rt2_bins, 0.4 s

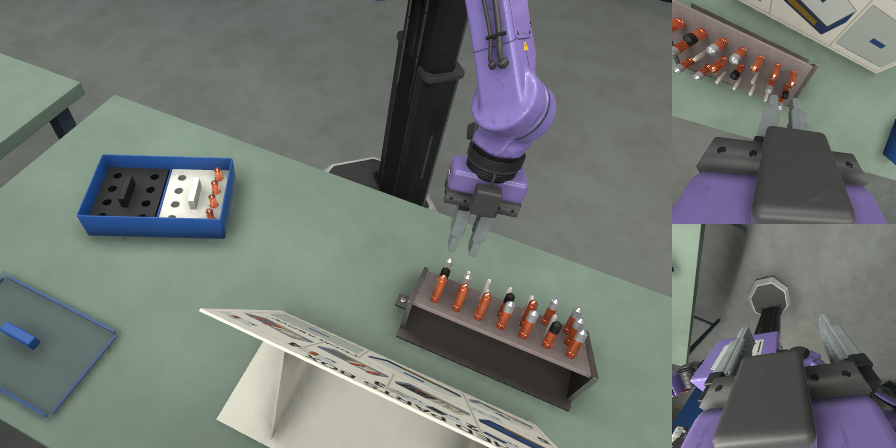R 352 -235 1441, 0 0 -100, 0 -100 0, 94. L 178 724 1026, 15 21 -97, 87 -48 3, 18. Base. Camera 487 1060 1587, -20 -58 -79, -96 28 4

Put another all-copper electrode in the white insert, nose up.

0 128 128 128 128 128 128 0 71 162 121 152 116 105 196 128 128 128
